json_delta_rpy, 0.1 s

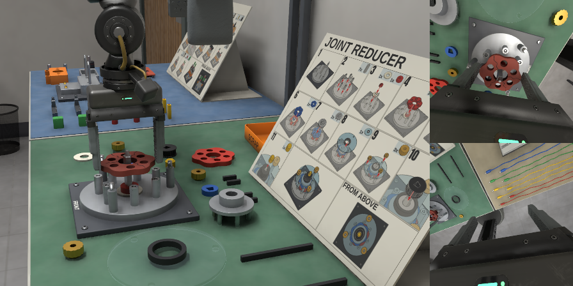R 517 -350 370, 0 0 -100, 0 -100 0, 110. L 467 142 87, 0 0 -100, -99 -16 0, 89. Base. Camera 480 -656 398, 15 93 -34, 99 -16 1

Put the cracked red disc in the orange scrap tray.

{"left": {"position": {"x": -0.4, "y": -0.2, "z": 9.0}, "grip": 0.72}}
